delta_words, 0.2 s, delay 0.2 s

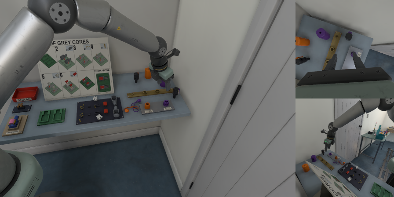R 101 514 684, 23 95 22, 62 3 -78, 50. Base. Camera 617, 3 66 75, 100 -5 0

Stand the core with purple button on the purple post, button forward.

R right 58 down 10 away 23 tipnear 2 cw 14 tipleft 1 close 8 B500500500
